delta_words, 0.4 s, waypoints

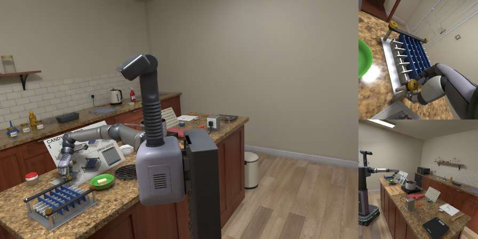R -616 565 1149, -1 100 0, -9 -1 -100, 22, tips 13 15 104, 13 63 105, 5 37 62, -8 34 55. Base. Camera 657, -2 26 97, 100 8 0

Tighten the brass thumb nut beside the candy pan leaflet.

R right 0 tipaway 0 close 3t500503500i500497500m500500500r500501499 B500500500
